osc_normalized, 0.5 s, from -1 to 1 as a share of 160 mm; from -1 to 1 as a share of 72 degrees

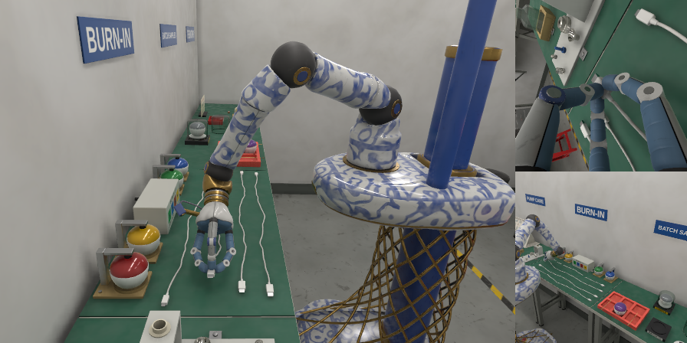R 498 312 55, 1 82 -57, -1 -57 -82, 5, tips 0 -5 141, 14 2 145, -13 2 145. Base. Camera 441 946 535, -5 -93 -37, -100 4 4

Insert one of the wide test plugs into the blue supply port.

[0.072, -0.439, 0.139, 0.001, 0.000, -0.254, 1.00, 0.000, 0.000, 0.000, 0.000, 0.000, 0.000, 0.000, 0.000, 0.000, 0.000, 0.000, 0.000]
